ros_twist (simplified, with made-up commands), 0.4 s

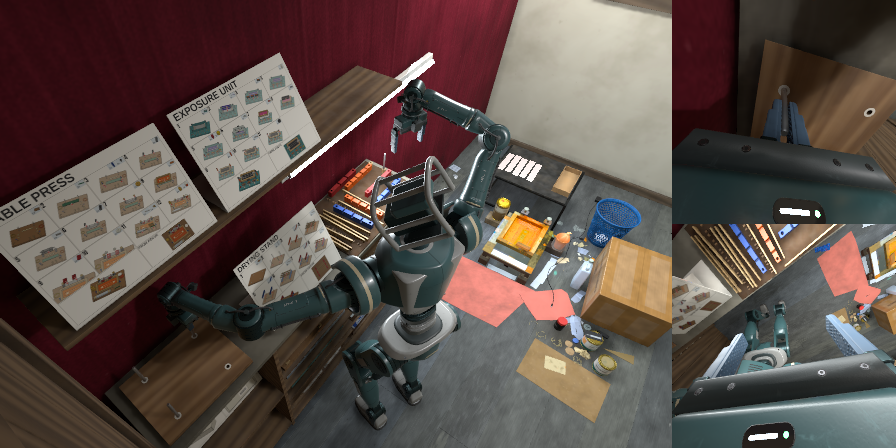R 372 -238 498, 0 0 -100, 0 -100 0, 110. L 370 694 102, 1 -1 -100, -94 -34 0, 9. Base. Camera -529 640 1430, 57 -36 -74, -54 -84 -1

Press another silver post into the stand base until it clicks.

right_twist: {linear: {x: 0.000, y: 0.000, z: 0.000}, angular: {x: 0.00, y: 0.00, z: 0.00}}
right_gripper: {position: 0.110}
left_twist: {linear: {x: 0.000, y: 0.000, z: -0.044}, angular: {x: 0.00, y: 0.00, z: 0.00}}
left_gripper: {position: 0.000}
cmd_vel: {linear: {x: 0.000, y: 0.000}, angular: {z: 0.000}}
